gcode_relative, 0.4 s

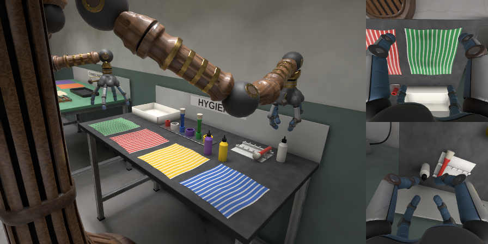R 807 -476 190, 14 0 -99, 49 87 6, 61, tips 0 -40 179, 41 0 179, 0 40 179, -41 0 179. L 420 450 169, 0 0 -100, -71 71 0, 195, tips 0 110 179, 110 0 179, 0 -110 179, -110 0 179. Base. Camera -211 -836 529, 67 67 -33, 71 -70 2

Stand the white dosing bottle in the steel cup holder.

T1 G91 G1 X5.9 Y-10.0 Z-22.0 A0.5 B6.5 C-13.3 S61.1
